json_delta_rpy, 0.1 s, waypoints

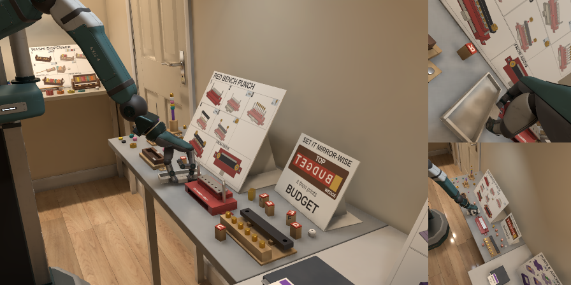R 431 503 21, 31 -7 -95, 23 97 0, 14, tips 15 26 125, 15 67 125, 6 44 72. Base. Camera 1389 96 474, -83 45 -32, 48 88 -3

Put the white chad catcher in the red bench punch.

{"arm": {"position": {"x": -9.3, "y": 2.1, "z": 21.3}, "rotation": {"roll": 0.0, "pitch": -0.1, "yaw": 0.0}, "grip": 0.13, "thumb": {"thumb_x": 0.0, "thumb_y": 1.6, "thumb_z": -0.3}, "index": {"index_x": 0.0, "index_y": -1.3, "index_z": 0.2}, "middle": {"middle_x": -0.1, "middle_y": -0.1, "middle_z": -0.2}}, "base": {"forward": -0.6, "left": 0.0, "turn_left": 0.0}}
